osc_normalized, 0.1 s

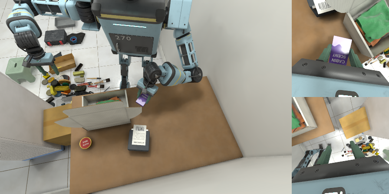R 347 -443 209, 19 3 -98, 17 -98 0, 60. L 423 102 132, 35 -19 -92, -49 -87 0, 53. Base. Camera 774 115 901, -43 0 -90, -8 100 4

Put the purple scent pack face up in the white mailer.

[0.000, 0.000, 0.000, 0.000, 0.000, 0.000, -0.09, 0.031, -0.093, 0.034, -0.001, -0.002, 0.039, 0.12, 0.000, 0.000, 0.000]
